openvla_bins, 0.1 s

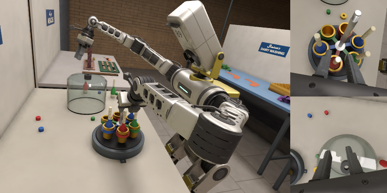R -378 -223 1009, -43 89 12, -62 -39 67, 30. L -82 54 754, -38 43 82, 90 -3 43, 30. Base. Camera 571, 16 -91 -39

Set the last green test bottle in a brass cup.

136 131 143 126 118 127 70 127 128 120 128 127 127 69 128 128 128
